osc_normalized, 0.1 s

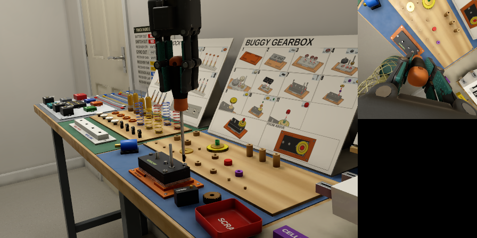R 713 -122 202, 0 1 -100, 22 -98 -1, 30. Camera 213 -556 291, 73 64 -24, 65 -76 -6

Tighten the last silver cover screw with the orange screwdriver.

[-0.002, -0.003, -0.003, 0.003, -0.005, 0.154, 0.63]
